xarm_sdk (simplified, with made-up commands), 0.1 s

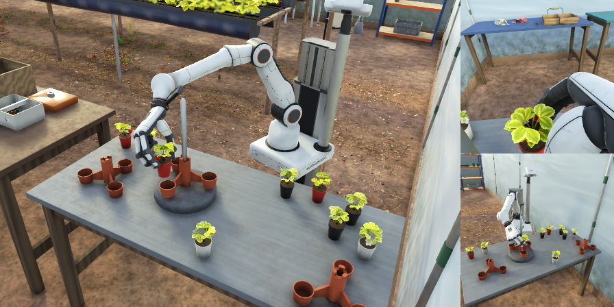R 773 5 213, 3 60 -80, 100 -4 0, 49, tips 21 29 176, 34 99 178, 9 100 177, -14 61 79, -31 59 72. Base. Camera 1424 971 967, -61 -59 -53, -72 70 4
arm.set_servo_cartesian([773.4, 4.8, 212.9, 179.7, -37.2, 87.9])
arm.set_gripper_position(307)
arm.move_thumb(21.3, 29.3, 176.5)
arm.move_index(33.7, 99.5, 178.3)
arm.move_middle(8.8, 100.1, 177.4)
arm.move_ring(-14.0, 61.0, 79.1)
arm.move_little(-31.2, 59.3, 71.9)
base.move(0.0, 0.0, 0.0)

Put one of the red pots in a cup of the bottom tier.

arm.set_servo_cartesian([763.8, 3.1, 181.1, 180.6, -37.6, 89.6])
arm.set_gripper_position(217)
arm.move_thumb(22.8, 39.2, 174.8)
arm.move_index(32.9, 93.6, 177.3)
arm.move_middle(8.8, 96.7, 176.5)
arm.move_ring(-14.2, 61.4, 78.8)
arm.move_little(-30.4, 58.8, 72.7)
base.move(0.1, -0.2, 0.0)
